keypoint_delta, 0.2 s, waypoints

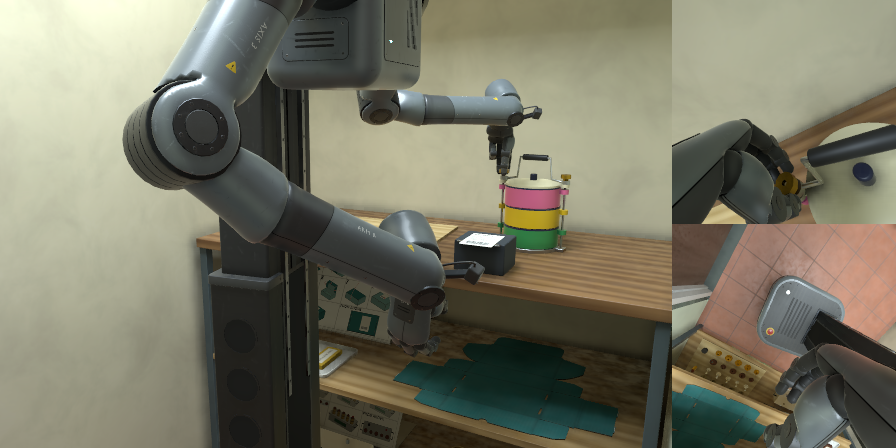R 157 358 879, 46 36 81, -38 91 -18, 35, tips 17 21 124, 26 72 125, 6 73 124, -15 73 121. L 460 196 1589, 0 100 -1, -25 -1 -97, 22, tips 17 -28 123, 25 -67 124, 6 -66 124, -13 -41 57. Base. Camera 1244, 0 21 98, 100 1 0

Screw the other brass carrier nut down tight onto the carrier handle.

R500500500499504499503496500t500500500i500500500m500500500r500500500 L503500499516500495479500505t501501500i500499500m500500500r500500500
